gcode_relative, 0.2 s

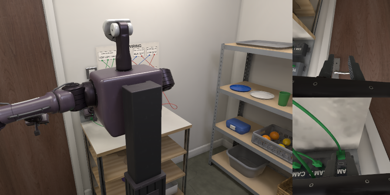R 655 35 86, 63 -2 -77, 3 100 -1, 17. L 484 368 210, 74 -18 -65, 23 97 -1, 31. Base. Camera -783 367 792, 81 -46 -36, -50 -87 -2

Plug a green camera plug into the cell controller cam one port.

T1 G91 G1 X0.0 Y0.0 Z0.0 A0.0 B0.0 C0.0 S0.0
